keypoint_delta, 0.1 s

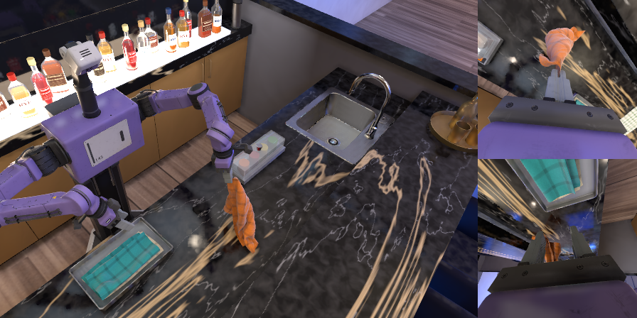R -311 1039 637, 49 85 21, -57 13 81, 50. L 41 974 797, 20 97 -13, -18 -9 -98, 2. Base. Camera 1261, 6 73 68, 100 -8 0

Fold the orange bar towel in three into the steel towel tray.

R513506517518484515522480518 L481448517517496498518495488 B500500500
